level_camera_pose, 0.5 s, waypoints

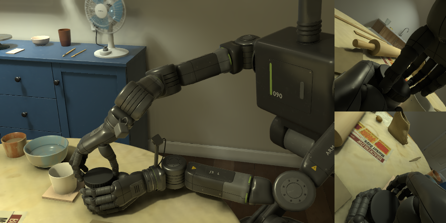R -181 498 728, 0 100 0, -100 0 1, 70, tips 2 -2 123, 24 83 126, 5 84 126, -12 79 121, -27 88 110. L -197 536 732, -96 17 23, 25 9 96, 51, tips 15 -11 123, 21 -78 124, 3 -75 124, -13 -78 121, -28 -83 109. Camera 586, 0 41 91, 100 0 0
R455624432500600500400500501070t500500500i500500500m500500500r500500500l500500500 L451634433404517523525509596051t500500500i500500500m500500500r500500500l500500500

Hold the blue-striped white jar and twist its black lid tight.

R455625432500600500400500501093t515490500i498514500m499512500r500518500l500509497 L451634433404517522524509597096t500525499i500475500m500474501r500478500l500483495
